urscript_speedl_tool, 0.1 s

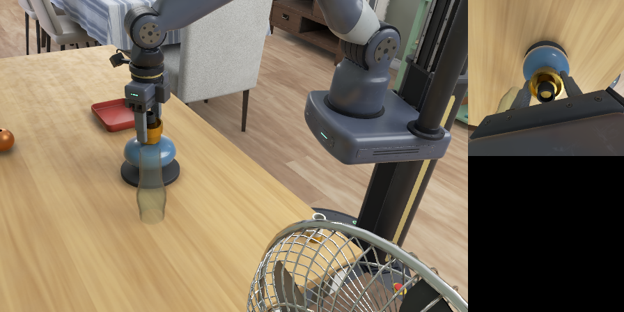R -149 471 805, 0 100 0, 28 0 96, 58. Base. Camera 1346, 4 55 84, 100 -8 0

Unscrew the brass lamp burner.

speedl(in_tool([0.000, 0.000, 0.000, 0.00, 0.00, 0.08]), a=5)
rq_move(138)
set_base([0.000, 0.000, 0.00])
